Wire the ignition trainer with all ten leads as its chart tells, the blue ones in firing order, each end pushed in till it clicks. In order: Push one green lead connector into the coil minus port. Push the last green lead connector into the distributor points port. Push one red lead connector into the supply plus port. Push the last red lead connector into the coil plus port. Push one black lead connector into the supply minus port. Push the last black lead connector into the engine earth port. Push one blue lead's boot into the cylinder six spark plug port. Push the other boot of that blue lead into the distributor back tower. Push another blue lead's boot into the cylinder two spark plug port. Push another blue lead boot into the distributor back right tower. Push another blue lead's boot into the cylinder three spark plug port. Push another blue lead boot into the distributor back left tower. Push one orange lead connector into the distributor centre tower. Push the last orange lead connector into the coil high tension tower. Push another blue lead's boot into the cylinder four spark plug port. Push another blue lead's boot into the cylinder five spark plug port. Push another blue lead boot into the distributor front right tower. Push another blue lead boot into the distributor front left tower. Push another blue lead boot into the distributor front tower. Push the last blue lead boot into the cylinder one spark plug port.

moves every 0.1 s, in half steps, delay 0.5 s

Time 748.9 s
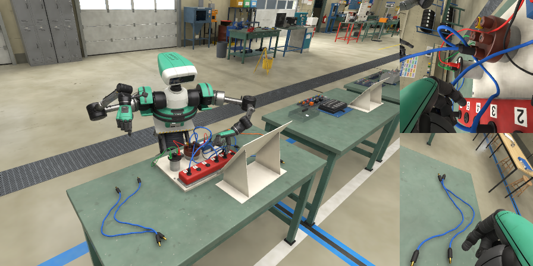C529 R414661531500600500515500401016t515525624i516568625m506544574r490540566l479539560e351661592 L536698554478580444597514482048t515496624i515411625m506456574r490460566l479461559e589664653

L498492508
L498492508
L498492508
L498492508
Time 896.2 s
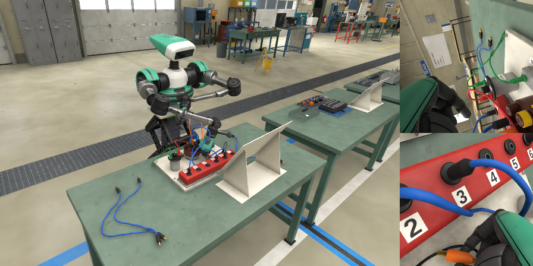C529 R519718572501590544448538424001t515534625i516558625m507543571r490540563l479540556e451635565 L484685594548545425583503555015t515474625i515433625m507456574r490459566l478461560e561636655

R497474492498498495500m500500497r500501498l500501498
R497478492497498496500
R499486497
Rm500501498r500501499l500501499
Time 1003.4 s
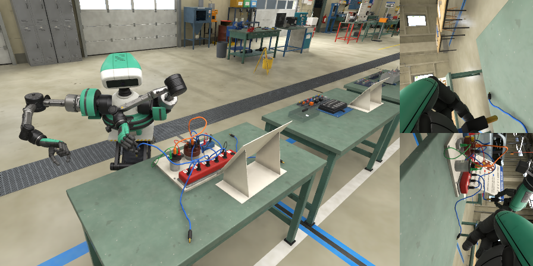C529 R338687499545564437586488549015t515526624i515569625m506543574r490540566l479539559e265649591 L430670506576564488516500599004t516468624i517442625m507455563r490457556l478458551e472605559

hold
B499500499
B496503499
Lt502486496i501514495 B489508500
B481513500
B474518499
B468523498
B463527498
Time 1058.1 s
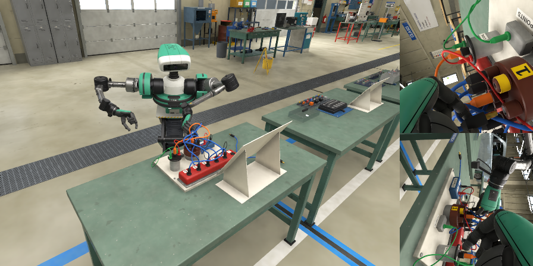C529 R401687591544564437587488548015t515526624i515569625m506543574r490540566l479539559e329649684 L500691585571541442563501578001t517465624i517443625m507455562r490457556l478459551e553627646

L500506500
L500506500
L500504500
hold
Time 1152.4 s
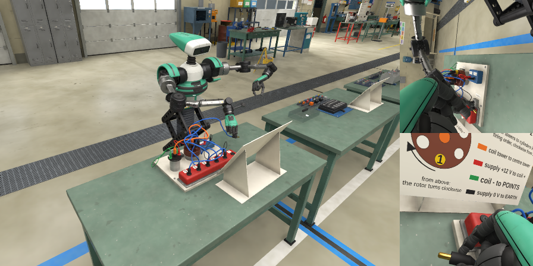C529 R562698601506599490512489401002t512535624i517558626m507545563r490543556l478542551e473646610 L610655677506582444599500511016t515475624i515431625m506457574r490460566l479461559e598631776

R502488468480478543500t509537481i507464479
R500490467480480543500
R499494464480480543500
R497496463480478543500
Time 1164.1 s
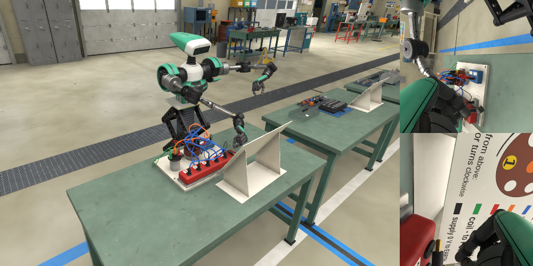C529 R558699568437538432573500432000t510544621i520548625m506544568r490541561l478540555e494641622 L610655677506582444599500511016t515475624i515431625m506457574r490460566l479461559e598631776

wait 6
Ri499500500
hold
hold
hold
hold
hold
R498492499502506490500t502498501i501501501
R498484499505512480500t502489502i500509502m500500502r500500502l501500502
R496482498508520468500t502480502i499520502m500500505r500499505l500500502
R494484499512524461500t502480501i498522501m500500506
R495486497513526458500i498515499m500500504l500500502
R493486497512528455500i498506499
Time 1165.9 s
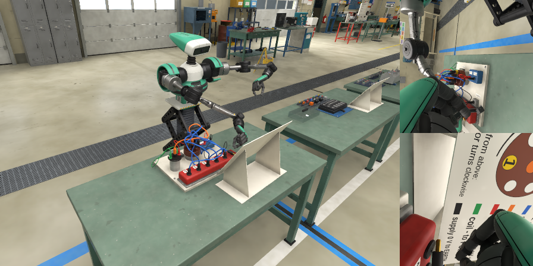C529 R558699568437538433573500432000t510543621i519550625m506544568r490541561l478540555e494641622 L610655677506582444599500511016t515475624i515431625m506457574r490460566l479461559e598631776

R491490496512528455500t501499501i498501499l500500502
R491490496512526455500e474492479
R491492496513526458500i499499500e472492480
R488492497513526458500i499499500l501499501e468498478
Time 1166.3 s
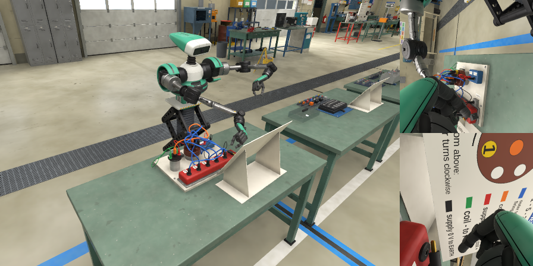C529 R557697568440558445560488421018t513524623i519570627m506543574r490540565l478540557e491640619 L610655677506582444599500511016t515475624i515431625m506457574r490460566l479461559e598631776

R486496496514528456500t501501500i499499499e464502478
R485496495514528456500i499499499
R485498495513528458500
R484500497512526457500
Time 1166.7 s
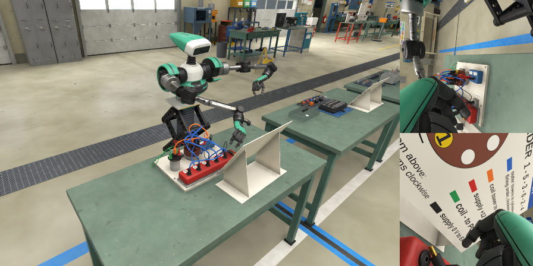C529 R556696568451578460540480411022t514521624i516573626m506543574r490540566l478540559e487639616 L610655677506582444599500511016t515475624i515431625m506457574r490460566l479461559e598631776

R485500495512524461500
R483502494510520469500
R485504495506514478500
R486506498504508486500
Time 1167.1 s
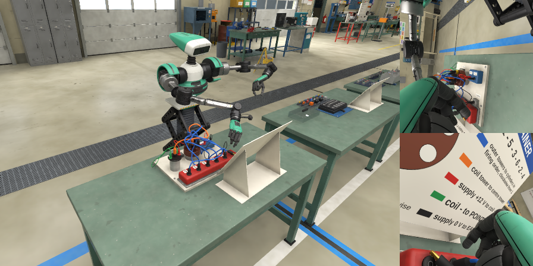C529 R554695567477595478511480403021t515522624i515571625m506543574r490540566l479539560e477639610 L610655677506582444599500511016t515475624i515431625m506457574r490460566l479461559e598631776

hold
R498500499501500498500
R500500500
hold
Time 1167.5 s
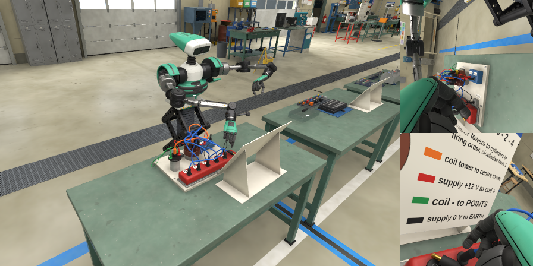C529 R551696566499599487490487401021t515522624i515571625m506543574r490540566l479539560e468642607 L610655677506582444599500511016t515475624i515431625m506457574r490460566l479461559e598631776

hold
hold
R498500499
hold
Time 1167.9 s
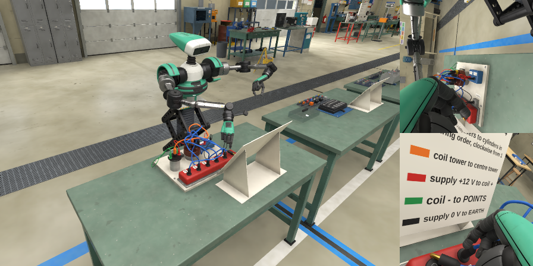C529 R550697566504599488488488401021t515522624i515571625m506543574r490540566l479539560e466643607 L610655677506582444599500511016t515475624i515431625m506457574r490460566l479461559e598631776

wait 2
R498502499t500501500
R498506499t501506499i501494499m500500499r500500499l500500499
R498510499t500502500i500499500m500501500r500500501l500501500
R500512500501500498500t500504500i500496500m500500499r500501500l500500499
R500512500t501510498i501490498m500500498r500501498l500500498
R499510497t500501500i500499500m500500501r499500500l500499500
R499510497t500496501i499503501m500500501r500500501l500500501
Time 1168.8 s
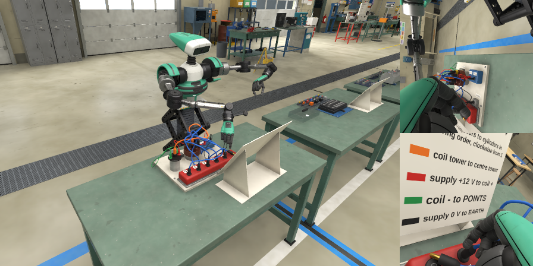C529 R550697566503599488488488401020t515522624i515571625m506543574r490540566l479539560e466643607 L610655677506582444599500511016t515475624i515431625m506457574r490460566l479461559e598631776

R500510500
R498510499
R499510497t500499500
R499512497
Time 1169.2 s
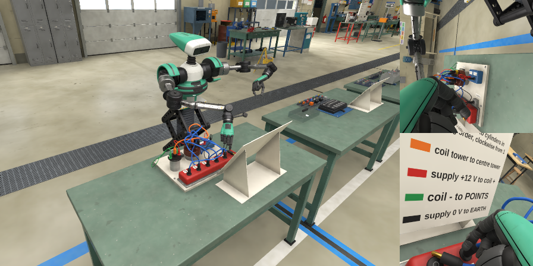C529 R550700566504599488488489401008t516530623i516563624m506543573r490541565l479539558e466644607 L610655677506582444599500511016t515475624i515431625m506457574r490460566l479461559e598631776

R500512500e502498501
R500510500
R501508498
R500512500
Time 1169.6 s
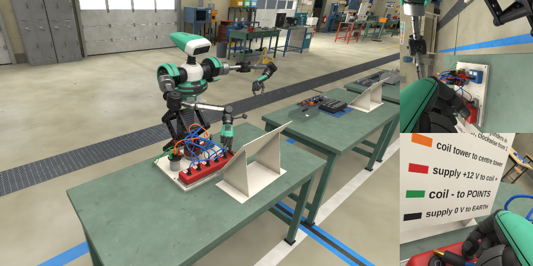C529 R549702565504599488488489401017t515524625i515569626m506543574r490541566l479539560e466645607 L610655677506582444599500511016t515475624i515431625m506457574r490460566l479461559e598631776

R500508500
R500504500
hold
hold
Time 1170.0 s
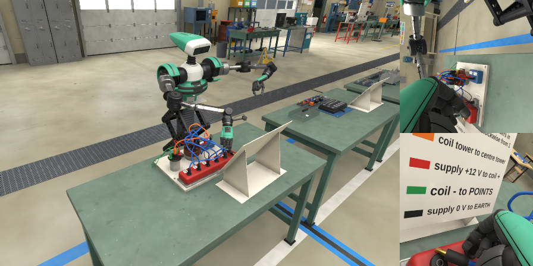C529 R549704565504599488488489401017t515524625i515569626m506543574r490541566l479539560e466645607 L610655677506582444599500511016t515475624i515431625m506457574r490460566l479461559e598631776

hold
R501500498t500501500i500499500
Rt500503500i500496500
Rt500506500i500494500
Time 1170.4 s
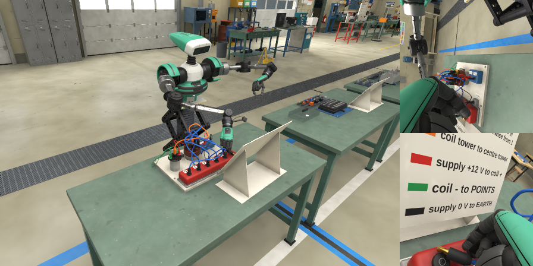C529 R550706565504599488488489401017t515524625i515569626m506543574r490541566l479539560e467646607 L610655677506582444599500511016t515475624i515431625m506457574r490460566l479461559e598631776

Ri500494500
R498500499t500505500i501493500
Rt500504500i501493500
Rt500505500i501493500
Rt500501499i500497499
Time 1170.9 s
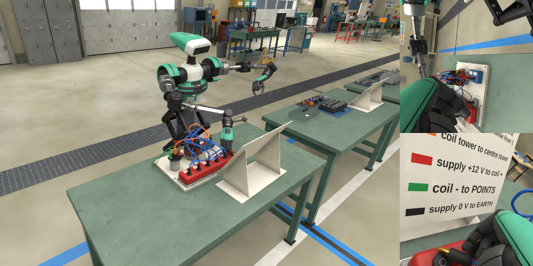C529 R550706565504599488488489401013t515527625i515566626m506543574r490541566l479539560e467646607 L610655677506582444599500511016t515475624i515431625m506457574r490460566l479461559e598631776

Rt500509497i501491496m500500499r500500499l500500499
Rt501516494i502484493m500500497r500500497l501500497
Rt502521493i503481492
Rm500500497r500500497
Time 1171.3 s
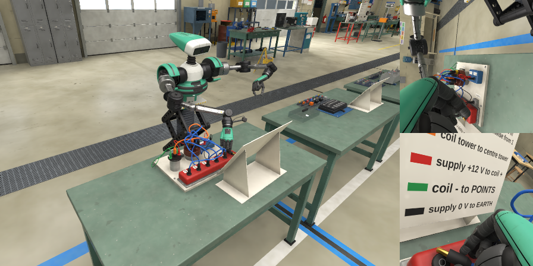C529 R549706565504599488488489401005t515531625i516559627m506543574r490541566l479539560e467646607 L610655677506582444599500511016t515475624i515431625m506457574r490460566l479461559e598631776

Rm500500497r500500497l501500498
Rm500500497l500500498
Rm500500497r500500497l500500498
Rm500500497r499500497l500500498
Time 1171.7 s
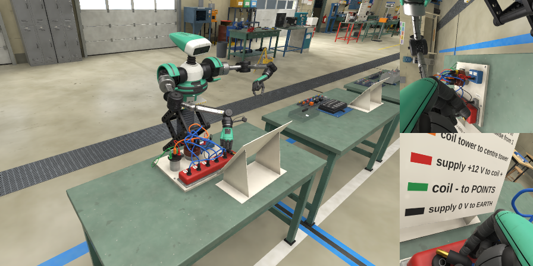C529 R550706565504599488488489401003t515532624i516557625m506544571r490540564l479539557e467646607 L610655677506582444599500511016t515475624i515431625m506457574r490460566l479461559e598631776

R500496500
R502486501497496505500t503521492i504480492m500500497r500501497l500501498
R504476502495492515500
R507476503493484528500m500500497r500501498l500501498
R510482502490478540500
R512486503488476545500t506519493i495480491m500501498r499501499l500501499
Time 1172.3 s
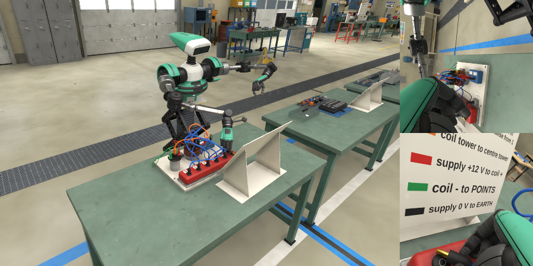C529 R550706565504599488488489401003t515533624i516557625m506544567r490540559l479539554e467646607 L610655677506582444599500511016t515475624i515431625m506457574r490460566l479461559e598631776

R512488503488474545500
R509492504488474543500t509519493i494480490r500502499
R508494506488474543500t510519493i491480490l500501500e542486518
R508494506488476545500t512520493
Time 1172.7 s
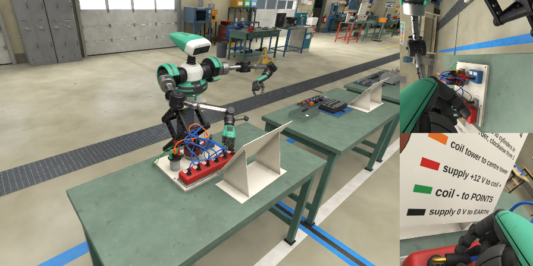C529 R550702565487598483501483401001t512535623i525556626m506544564r490541557l478541551e472643609 L610655677506582444599499511016t515475624i515431625m506457574r490460566l479461559e598631776

R510496507488476545500t511521492i499480491
R511498505488474543500
R511498505488474543500t503521492
R510498507488474543500i491478489
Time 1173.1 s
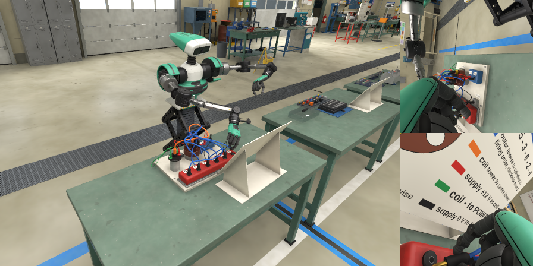C529 R552699565460587471526480406003t513533624i520557626m506545562r490543556l478542551e481640613 L610655677506582444599500511016t515475624i515431625m506457574r490460566l479461559e598631776

R511500510488474543500t505521492
R510500507490478540500t507522492i493478489
R510500507492482532500t506521492i499480490
R508500506493486523500t502522492i501482492
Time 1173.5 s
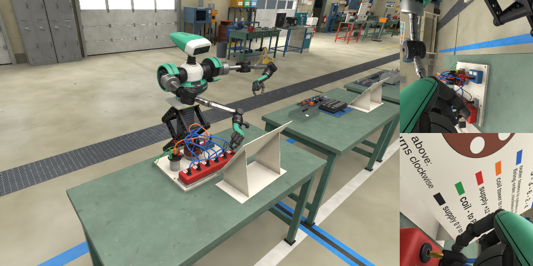C529 R553698566441567455549485414002t519532624i530554625m506545562r490543556l478542551e488640617 L610655677506582444599500511016t515475624i515431625m506457574r490460566l479461559e598631776

R506500505495490515500t498521492i503484493
R504500502498496508500t495521493
R502498501
Rt494519493i503481492
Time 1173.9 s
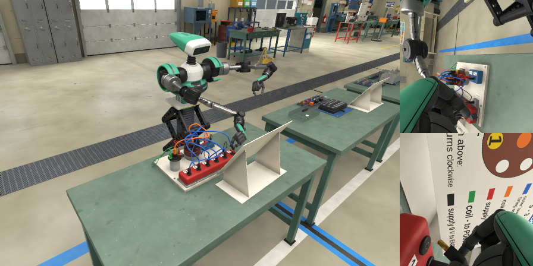C529 R555697567434545441565496424003t525533624i516556625m506545562r490543556l478542551e493641621 L610655677506582444599500511016t515475624i515431625m506457574r490460566l479461559e598631776

hold
hold
Rt495518494
hold
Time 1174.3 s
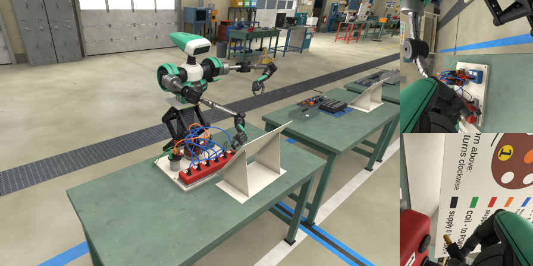C529 R556697567433539437568500427002t525535624i516558625m506545562r490543556l478542551e494642622 L610655677506582444599500511016t515475624i515431625m506457574r490460566l479461559e598631776

Rt495518493i504479491
hold
hold
hold
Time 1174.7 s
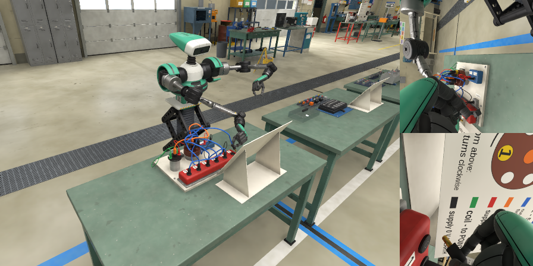C529 R556697567433539437568500427002t523534624i516558625m506545562r490543556l478542551e494642622 L610655677506582444599500511016t515475624i515431625m506457574r490460566l479461559e598631776

Rt497519493
hold
hold
hold
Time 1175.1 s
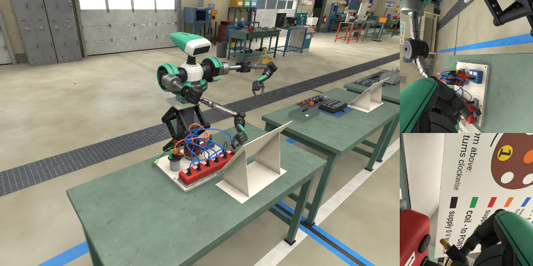C529 R556697567433540437568500427003t520534624i516558625m506545562r490543556l478542551e494642622 L610655677506582444599500511016t515475624i515431625m506457574r490460566l479461559e598631776

hold
hold
Rt498519493
hold
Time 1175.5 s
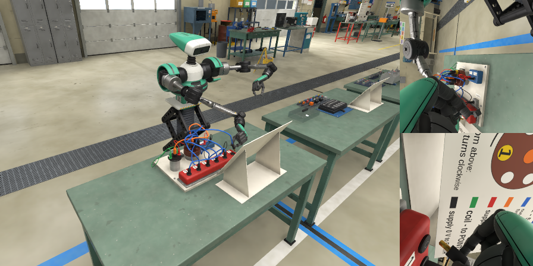C529 R556697567433540437568500427003t518534624i516558625m506545562r490543556l478542551e494642622 L610655677506582444599500511016t515475624i515431625m506457574r490460566l479461559e598631776

hold
hold
hold
hold
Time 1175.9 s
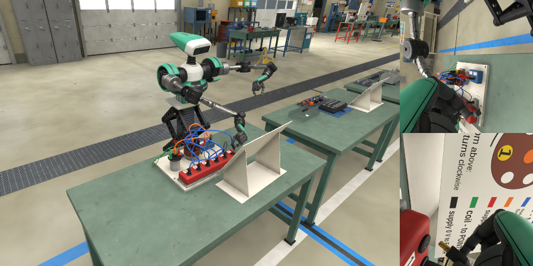C529 R556697567433540437568500427003t518534624i516558625m506545562r490543556l478542551e494642622 L610655677506582444599500511016t515475624i515431625m506457574r490460566l479461559e598631776

hold
hold
hold
hold
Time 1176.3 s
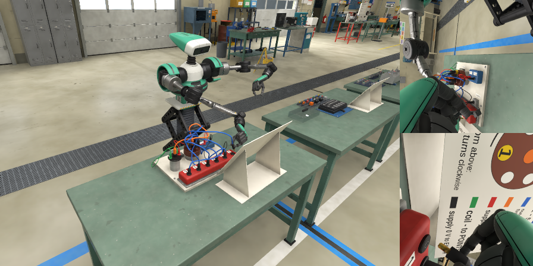C529 R556697567433540437568500427003t516533624i516558625m506545562r490543556l478542551e494642622 L610655677506582444599500511016t515475624i515431625m506457574r490460566l479461559e598631776

hold
hold
hold
hold
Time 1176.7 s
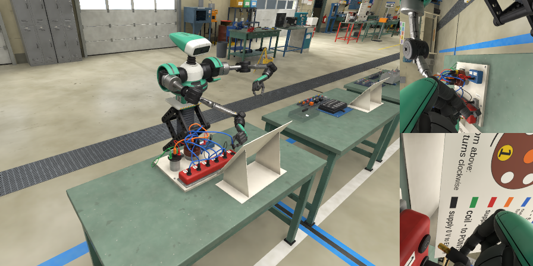C529 R556697567433540437568500427003t516533624i516558625m506545562r490543556l478542551e494642622 L610655677506582444599500511016t515475624i515431625m506457574r490460566l479461559e598631776

hold
hold
hold
hold
